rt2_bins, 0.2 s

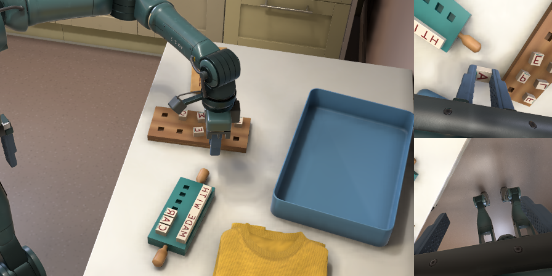R 412 57 325, 0 0 -100, 0 -100 0, 110. L 397 544 82, 0 -1 -100, -83 56 0, 21. Camera 1152 -94 1120, -54 44 -72, 60 80 4

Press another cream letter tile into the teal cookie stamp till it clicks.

0 128 128 128 128 128 128 0 136 108 128 128 128 56 228
